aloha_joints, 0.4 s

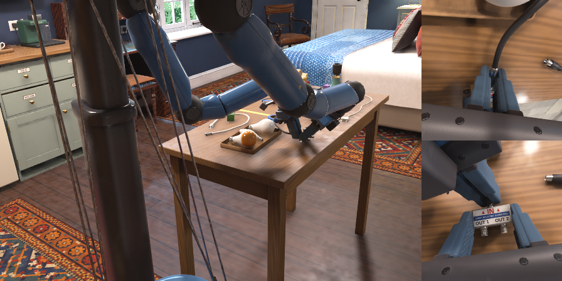R joints -12 40 47 40 -93 82, 598 35 31, -21 61 -77, 94 33 0, 54. L joints -16 15 93 0 -88 -57, 583 73 24, 33 -10 -94, 90 32 29, 11. Torso joints 628. Base. Camera -383 -887 559, 49 78 -38, 84 -55 -5
[-0.275, 0.267, 1.617, 0.005, -1.530, -0.990, 0.11, -0.201, 0.699, 0.815, 0.691, -1.615, 1.433, 0.57, 0.628, 0.000, 0.000, 0.000]

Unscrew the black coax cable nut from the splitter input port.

[-0.190, 0.437, 1.389, 0.199, -1.743, -1.001, 0.08, -0.202, 0.701, 0.810, 0.692, -1.614, 1.432, 0.47, 0.628, 0.000, 0.000, 0.000]
